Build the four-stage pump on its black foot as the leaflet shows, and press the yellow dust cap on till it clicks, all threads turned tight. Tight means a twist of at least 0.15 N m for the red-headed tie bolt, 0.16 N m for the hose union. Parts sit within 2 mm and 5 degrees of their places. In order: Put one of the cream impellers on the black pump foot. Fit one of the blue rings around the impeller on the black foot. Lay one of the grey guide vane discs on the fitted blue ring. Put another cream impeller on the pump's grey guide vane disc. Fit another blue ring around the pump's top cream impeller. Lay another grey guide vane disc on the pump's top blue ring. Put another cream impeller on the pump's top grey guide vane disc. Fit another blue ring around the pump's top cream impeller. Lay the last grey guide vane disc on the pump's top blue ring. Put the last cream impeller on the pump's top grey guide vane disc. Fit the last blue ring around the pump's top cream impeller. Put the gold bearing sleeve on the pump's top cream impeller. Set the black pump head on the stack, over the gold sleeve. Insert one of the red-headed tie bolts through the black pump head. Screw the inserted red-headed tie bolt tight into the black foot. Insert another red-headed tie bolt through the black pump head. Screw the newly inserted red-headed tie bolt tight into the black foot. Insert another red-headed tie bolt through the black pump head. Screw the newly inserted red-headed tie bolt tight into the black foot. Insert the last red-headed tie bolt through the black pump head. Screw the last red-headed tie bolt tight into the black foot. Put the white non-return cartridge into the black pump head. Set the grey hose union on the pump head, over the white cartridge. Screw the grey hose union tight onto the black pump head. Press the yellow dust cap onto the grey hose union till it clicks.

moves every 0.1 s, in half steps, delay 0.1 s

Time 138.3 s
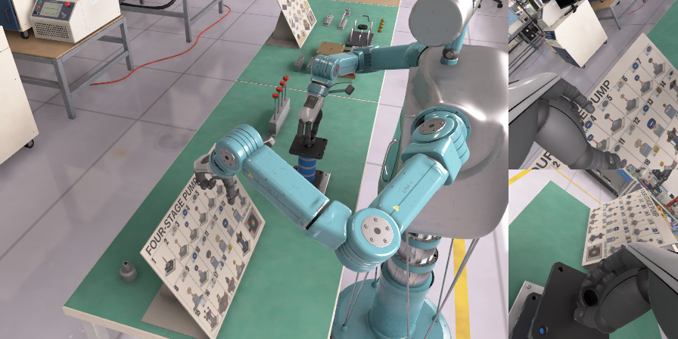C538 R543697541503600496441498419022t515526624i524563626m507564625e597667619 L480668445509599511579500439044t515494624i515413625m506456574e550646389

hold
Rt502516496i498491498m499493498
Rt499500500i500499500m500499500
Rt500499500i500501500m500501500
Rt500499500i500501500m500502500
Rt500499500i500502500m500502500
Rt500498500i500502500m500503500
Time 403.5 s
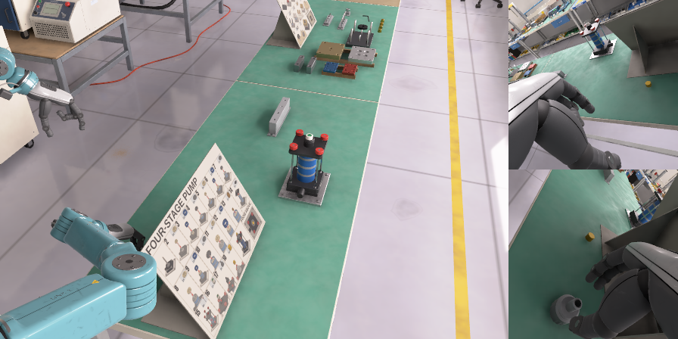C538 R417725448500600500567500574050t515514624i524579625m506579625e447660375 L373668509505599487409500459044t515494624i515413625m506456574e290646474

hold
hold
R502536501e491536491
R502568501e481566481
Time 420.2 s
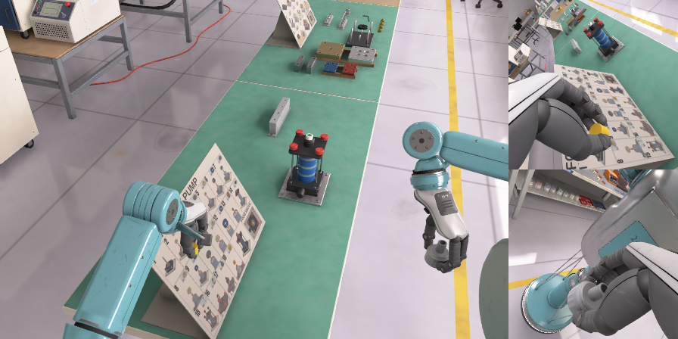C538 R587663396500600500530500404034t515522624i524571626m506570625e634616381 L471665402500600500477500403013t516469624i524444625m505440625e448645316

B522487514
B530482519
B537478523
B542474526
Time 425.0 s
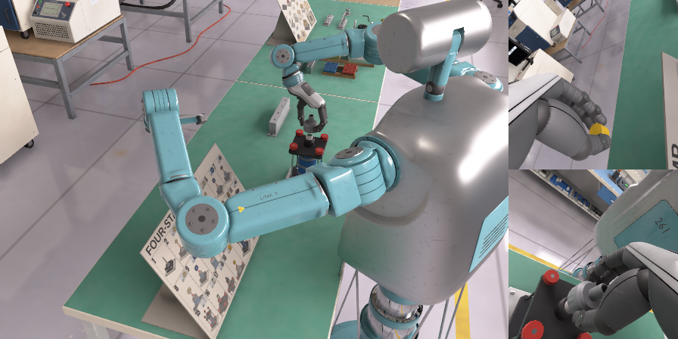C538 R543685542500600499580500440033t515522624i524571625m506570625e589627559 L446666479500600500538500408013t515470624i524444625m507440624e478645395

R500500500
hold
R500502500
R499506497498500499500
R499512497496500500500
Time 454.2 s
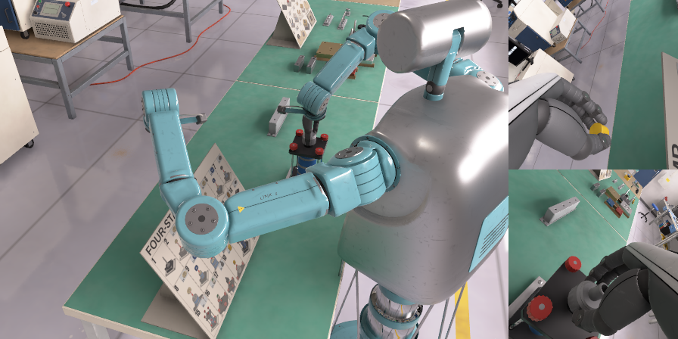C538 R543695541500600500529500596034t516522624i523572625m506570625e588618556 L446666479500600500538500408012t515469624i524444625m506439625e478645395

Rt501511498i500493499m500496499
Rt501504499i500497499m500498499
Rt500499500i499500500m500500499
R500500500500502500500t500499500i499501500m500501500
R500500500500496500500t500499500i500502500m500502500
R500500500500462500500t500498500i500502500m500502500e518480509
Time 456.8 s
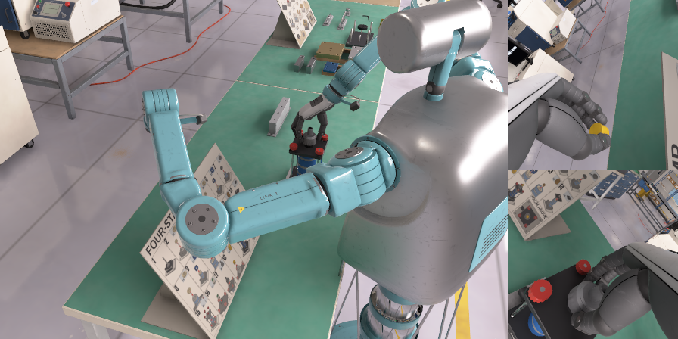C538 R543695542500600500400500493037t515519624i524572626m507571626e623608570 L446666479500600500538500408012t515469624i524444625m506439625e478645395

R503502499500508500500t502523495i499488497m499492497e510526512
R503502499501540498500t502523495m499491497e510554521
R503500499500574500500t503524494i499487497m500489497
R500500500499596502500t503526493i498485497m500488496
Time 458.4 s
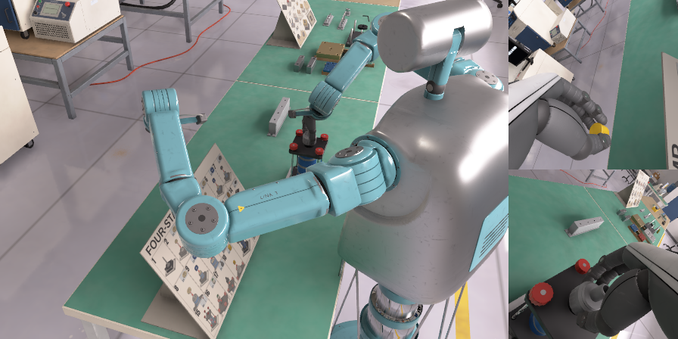C538 R543695542500600500503500600032t510523624i526569625m507572625e593621561 L446666479500600500538500408012t515469624i524444625m506439625e478645395

hold
Rt512525493i496486496m499485495
Rt505511498i498494499m500494498
Rt499500500i501500500m500501500
Rt500499500i500501500
Rt500499500i500502500m500501500
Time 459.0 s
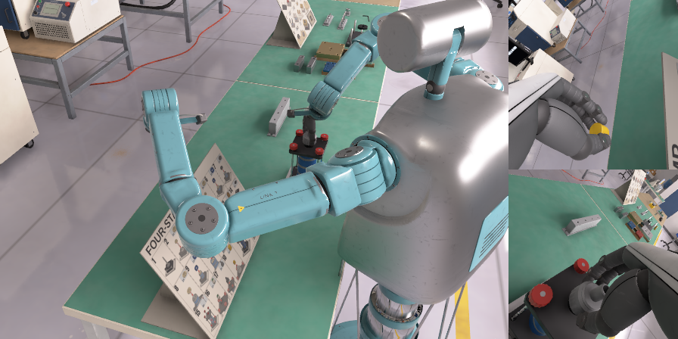C538 R543695542500600500504500600036t509521624i527571626m507573626e593621561 L446666479500600500538500408012t515469624i524444625m506439625e478645395

Rt501498500i500502500m500502500
Rt501496500i500504500m500504500
R500498500t503491500i499509500m500508500
R500494500t504494501i498507500m500505500 L502500501
R500476500i498504500m500502500 L520502513500504500500
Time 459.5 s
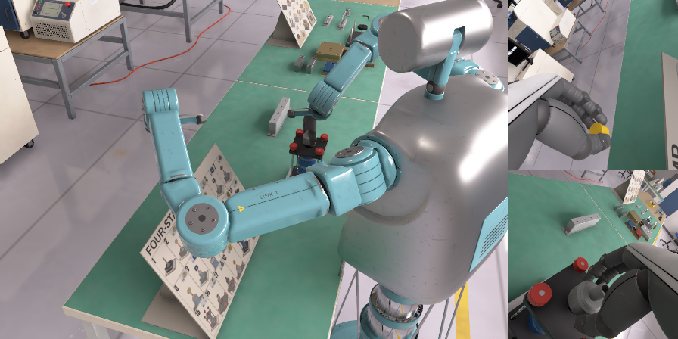C538 R543695541500600500504500600048t511515624i526578626m507579626e593621561 L446666479500600500538500408012t515469624i524444625m506439625e478645395

R500456500t503500501 L545506530500510500500
R507432513500494500500t502501500i499499500e527456505 L571512546500516500500
R516416526500486500500e551444515 L590514558500518500500
R535418554500472504500e596452536 L597514564500520500500t499486496m499510496
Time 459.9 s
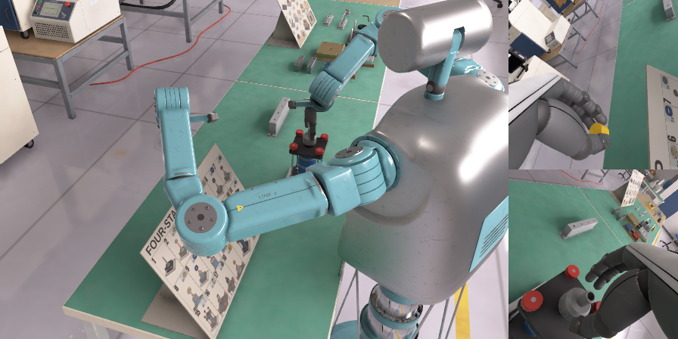C538 R544684543500600500501500600050t515514625i524580626m507580626e600613563 L457668486500600500531500405012t515469624i524444625m506439625e477648399

R553432584499458506500e642468551 L599512565500522500500t500484495i499503499m499511495
R565450601497450505500 L601514566501522498500t500485495
R569462606497448505500 L601514566501520498500t500484495
R570478608499448506500 L599514565500520500500t499485495
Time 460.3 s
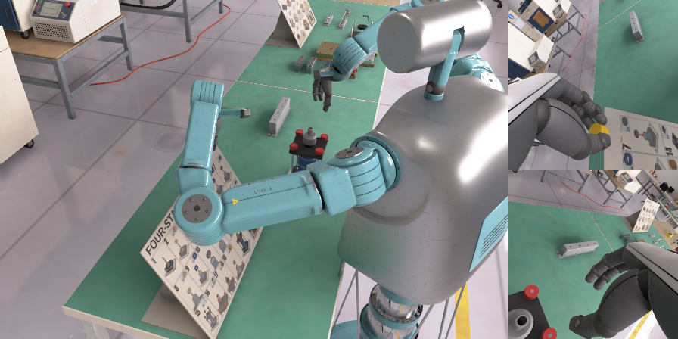C538 R556670561496600498470501595050t515515625i524579626m507580626e634611573 L479670500500600500515500401012t516468624i524443625m505439625e476652412

R571492611499448506500 L597514564500522500500t499487496m500509496
R572500614497448505500e645554481 L597514564501522498500
R572500614495448504500 L597514564501522498500
R573500612495448504500 L597514564500520500500
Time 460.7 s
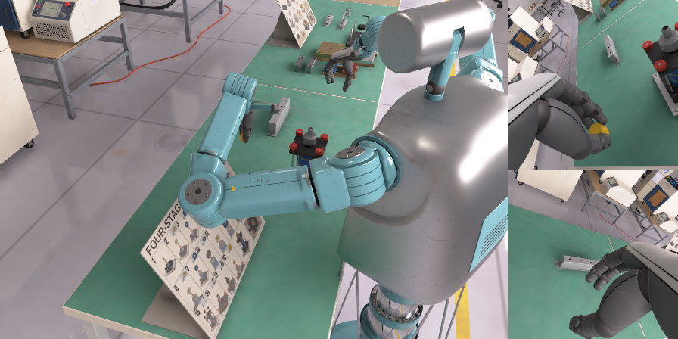C538 R571668585493600493436501577050t515515625i524579626m507580626e666622570 L500674514500600500499500400012t515468624i524443625m505439625e477657431

R571502611498448504500 L599514565500520500500
R559500596498456504500 L600514563501522498500e529504587
R543498569498466504500 L597514564501522498500
R524500537499480502500 L596514563501520498500t499486495m500510495
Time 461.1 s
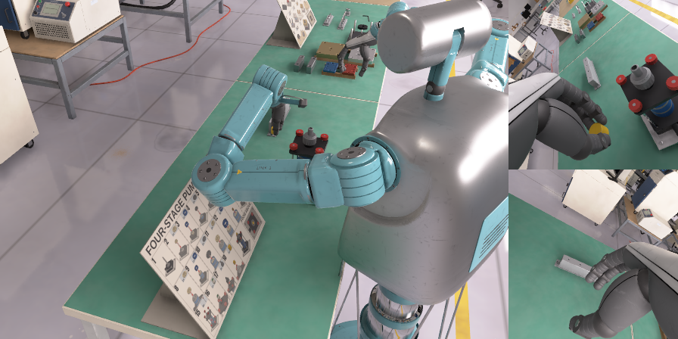C538 R584668606493599488414500551050t515515625i524579626m507580626e673627568 L522676528500600500484500401012t515468624i524443625m505439625e484658450

R509500514 L597514561502520501500t499487496m500510496
L583512552502518501500t499485495i499504499m500511495
L561508538501514498500t500483494i499505498
L534506522501508498500
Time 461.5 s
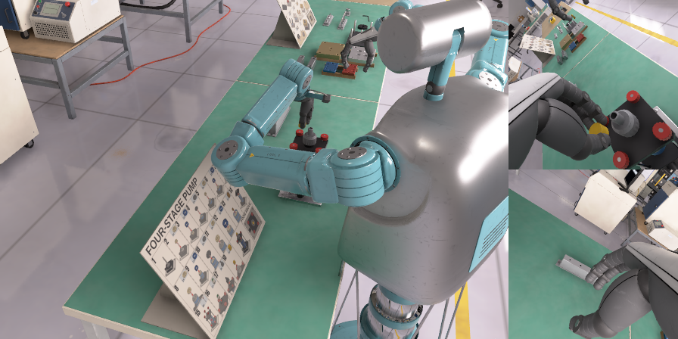C538 R587668609493599487411500546050t515515625i524579626m507580626e672628568 L541679540500600500470500405012t515468624i524444625m505439625e493658465

L512502508t499488496i499502499m500510496
hold
hold
hold
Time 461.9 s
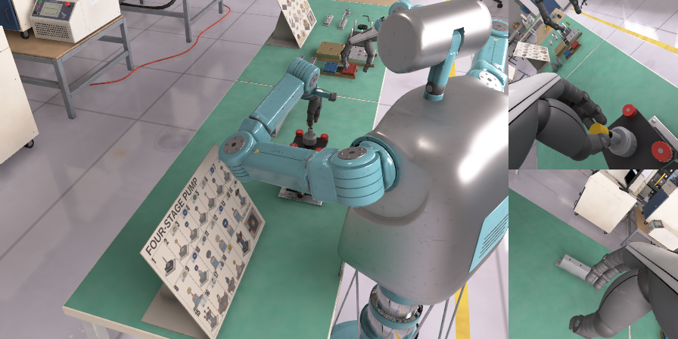C538 R586668609493599487411500546050t515515625i524579626m507580626e672628568 L544680542500600500468500405012t515469624i524443625m506439625e494659466

hold
hold
R500502500
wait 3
L503502499504500500500
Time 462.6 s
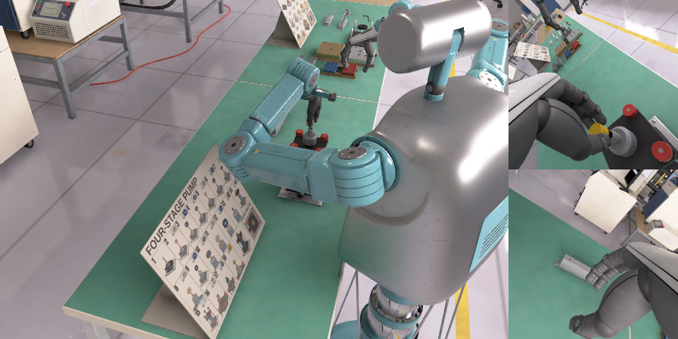C538 R586668609493599487411500546050t515515625i524579626m507580626e672628568 L543680542500600500468500405012t515469624i523443625m506439625e494659466

L506504497510500498500
L505508496508500497500
L501512498
L500516500
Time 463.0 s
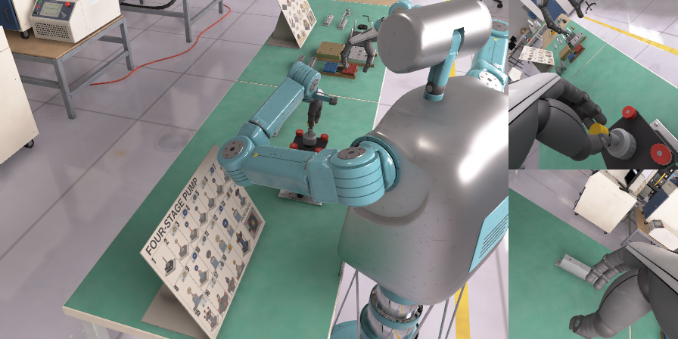C538 R586668609493599487411500546050t515515625i524579626m507580626e672628568 L544681541502600505468505405012t515469624i523443625m506439625e493661464

L502516501
L500514500
L500514500
hold
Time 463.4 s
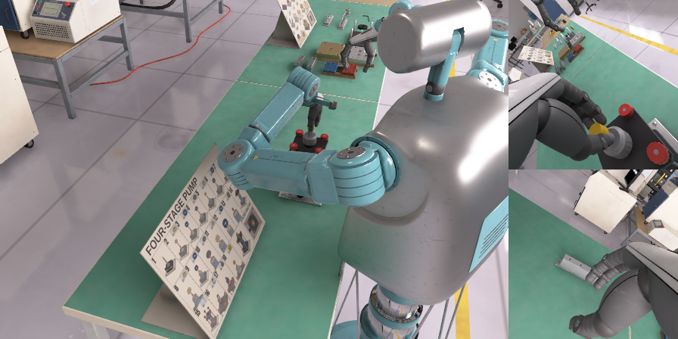C538 R587668609493599487411500546050t515515625i524579626m507580626e672628568 L544684542502600505468505405012t515469624i523443625m506439625e494663463

hold
hold
L500506500t499482494i499506498m500513494
L500510500t500479493i499507498m500514493
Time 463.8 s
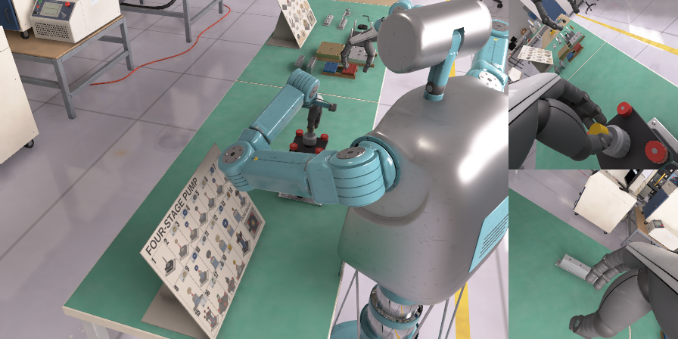C538 R587668609493599487411500546050t515515625i524579626m507580626e672628568 L544685542502600505468505405012t515468624i523443625m506439625e494664463

L500512500
L500510500m499515493
L500512500t501477492m499515493
L500516500t501474490i498508497m499516492
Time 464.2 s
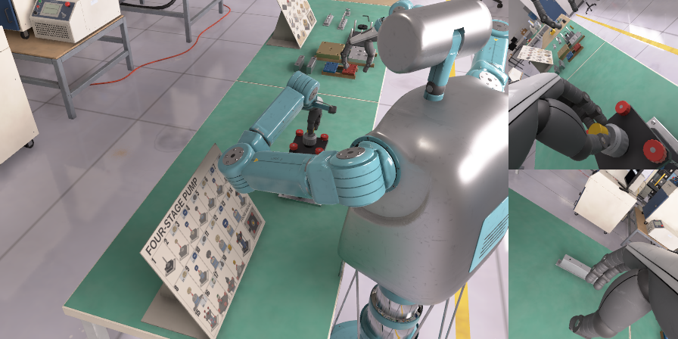C538 R587668609493599487411500546050t515515625i524579626m507580626e672628568 L544686542502600505468506405011t515468624i524445625m506439625e494664462

L497518501t502472488i498509496m500518491
L497518501t502470487i498509496
Lm499518491
L500518500
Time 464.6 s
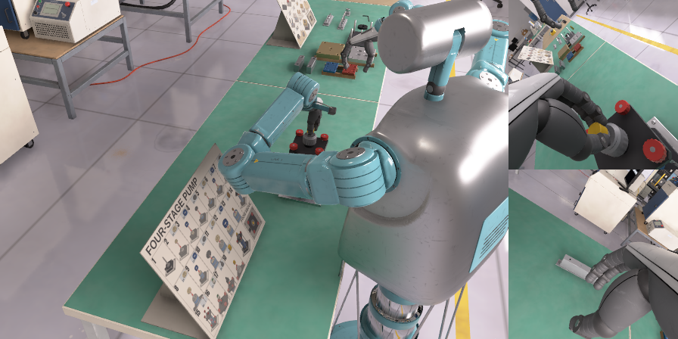C538 R587668609493599487411500546050t515515625i524579626m507580626e672628568 L544687542502600506468506405011t515469624i524446624m510440624e494665462

hold
L500516500
L500510500
L498502499
L500496500500500500500t503470487i498507497m496519490
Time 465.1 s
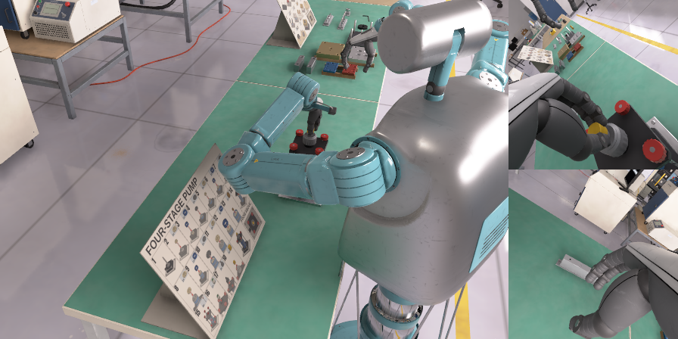C538 R587668609493599487411500546050t515515625i524579626m507580626e672628568 L544687542501600505468505405011t515469624i524446624m509440624e494664462

L500490500
L500490500t502473489i498506498m497518491
Lt502478492i499504499m498516492
Lt502475490i499506498m498517491
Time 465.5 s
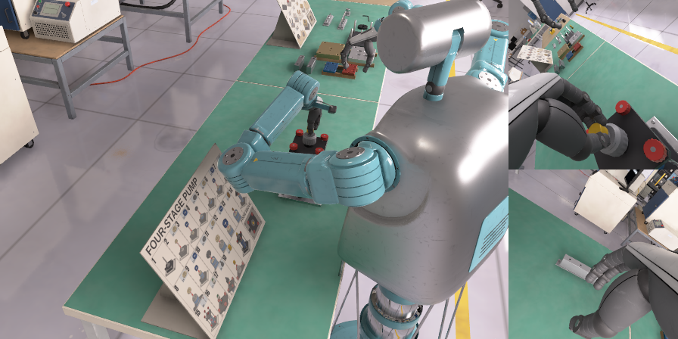C538 R586668609493599487411500546050t515515625i524579626m507580626e672628568 L544686542501600505468505405011t515468624i523445625m507439625e494664463

Lt503472488i498508497m498519490
Lt502477492i499507498m500515493
Lt500492498i499502499m500505498
Lt500501500i500499500m499500500
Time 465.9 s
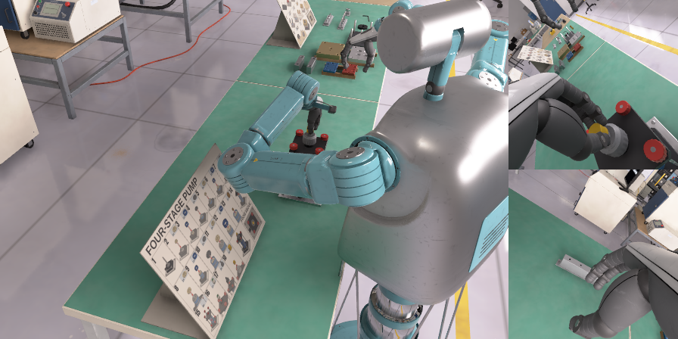C538 R586668609493599487411500546050t515515625i524579626m507580626e672628568 L544686542502600505468505405011t515468624i524445625m506439625e494664462

Lt500501500i500498500m500499500
Lt500501500i500498500m500498500
Lt500501500i500497500m500498500
L500500500t500505499i500492500m500494499
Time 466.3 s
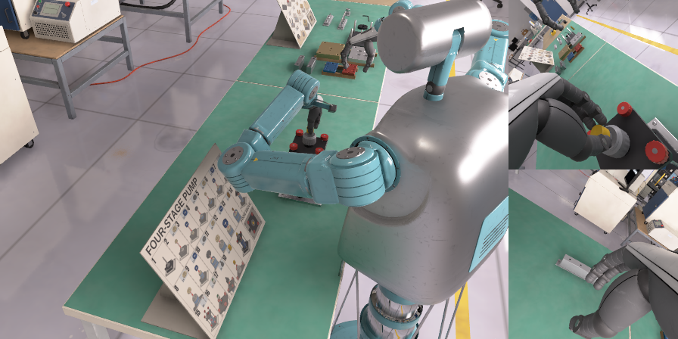C538 R587668609493599487411500546050t515515625i524579626m507580626e672628568 L544685542502600506468506405016t515471624i524443625m505437625e494664463

L500498500t500507499i500489500m501493499
L498494499t500505500m501495500
L496476498t500502501
L487458495t500499501
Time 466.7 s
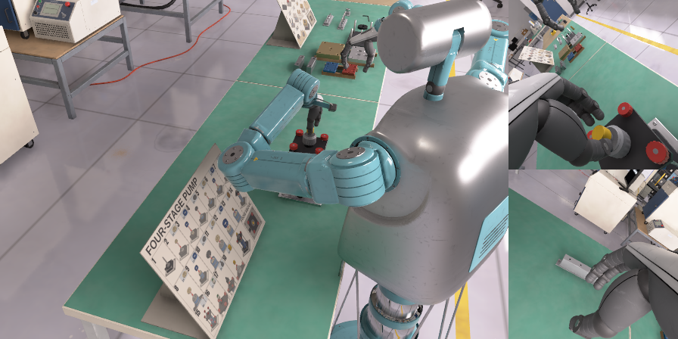C538 R587668609493599487411500546050t515515625i524579626m507580626e672628568 L544684542502600505468506405031t515477624i524432625m506430625e493662463

L455448483497496501500
L418444471497494501500t500499500
L401442465497494501500
L398444463496494500500
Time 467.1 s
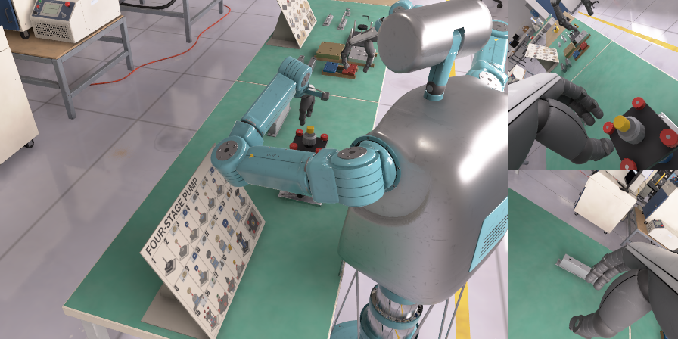C538 R587668609493599487411500546050t515515625i524579626m507580626e672628568 L532672537501600504471505404030t515476624i524431625m506430625e486656457

L399446464496494500500
R502500501 L399446464497494501500
L398446463496492503500e472460454
L401446465495492502500
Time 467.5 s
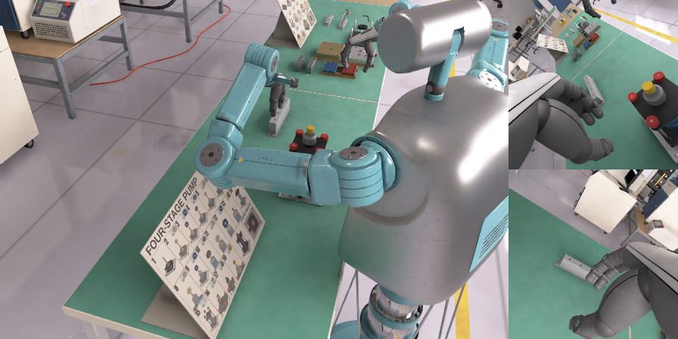C538 R587668609493599487411500546050t515515625i524579626m507580626e672628568 L510661529501600502475502403030t515476624i524431625m506430625e479648447

L420456472
L443470479498496499500
L470484489
hold
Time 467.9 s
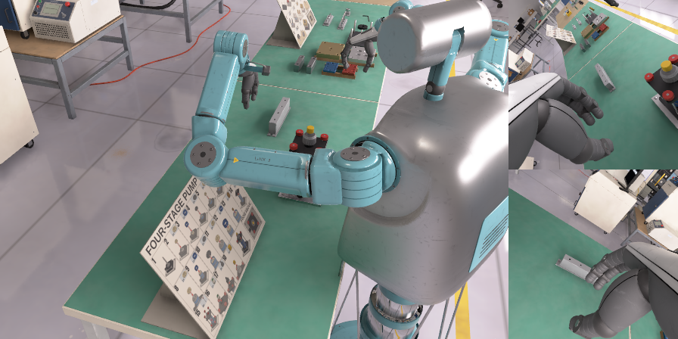C538 R587668609493599487411500546050t515515625i524579626m507580626e672628568 L494652524501600500479500402030t515476624i524431625m506430625e477644442

L500500500499500502500
hold
hold
hold
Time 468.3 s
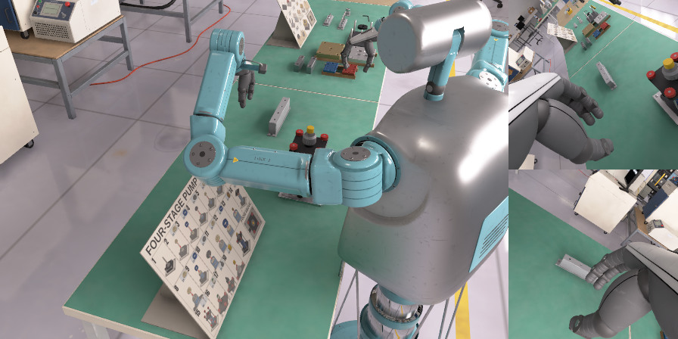C538 R587668609493599487411500546050t515515625i524579626m507580626e672628568 L494652523500600500479500402030t515476624i524431625m506430625e477644442

hold
hold
hold
hold
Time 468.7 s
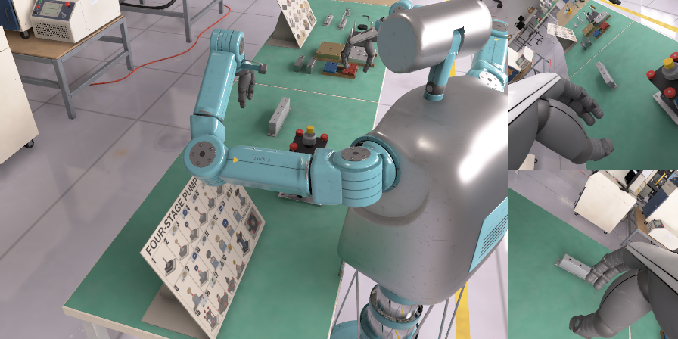C538 R587668609493599487411500546050t515515625i524579626m507580626e672628568 L494652523500600500479500402030t515476624i524431625m506430625e477644442

hold
hold
hold
hold
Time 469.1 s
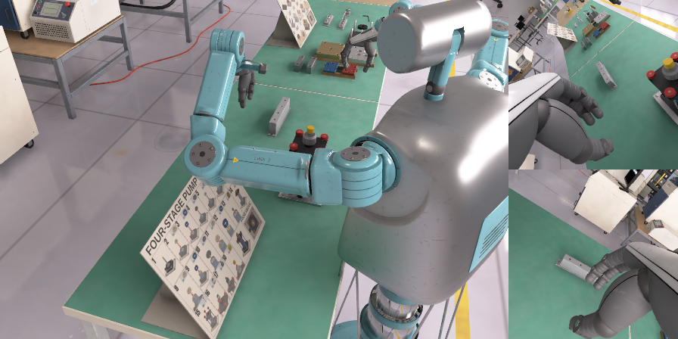C538 R587668609493599487411500546050t515515625i524579626m507580626e672628568 L494652523500600500479500402030t515476624i524431625m506430625e477644442

done
